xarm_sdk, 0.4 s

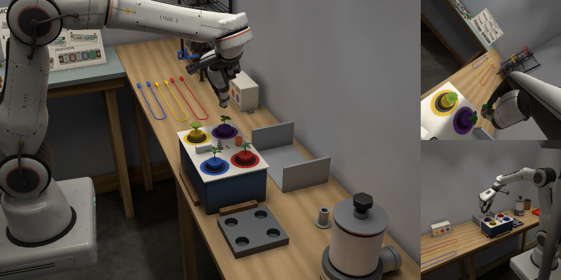R 583 176 211, 24 11 -96, -17 98 7, 0, tips 30 54 176, 22 86 178, 9 64 89, -14 61 79, -31 59 72. Base. Camera 303 -970 800, 17 83 -52, 97 -22 -3
arm.set_servo_cartesian([582.6, 175.9, 211.4, 175.8, 14.8, -171.1])
arm.set_gripper_position(0)
arm.move_thumb(30.3, 53.7, 175.6)
arm.move_index(22.1, 86.0, 177.7)
arm.move_middle(9.5, 64.0, 88.5)
arm.move_ring(-14.1, 60.8, 79.4)
arm.move_little(-31.2, 59.3, 72.2)
base.move(0.0, 0.0, 0.0)

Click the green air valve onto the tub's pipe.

arm.set_servo_cartesian([548.3, 93.3, 205.1, 176.5, 14.2, -184.3])
arm.move_thumb(26.5, 97.7, 153.6)
arm.move_index(32.1, 39.1, 152.8)
arm.move_middle(9.4, 64.2, 88.6)
arm.move_ring(-14.2, 60.4, 79.1)
arm.move_little(-30.3, 58.5, 72.2)
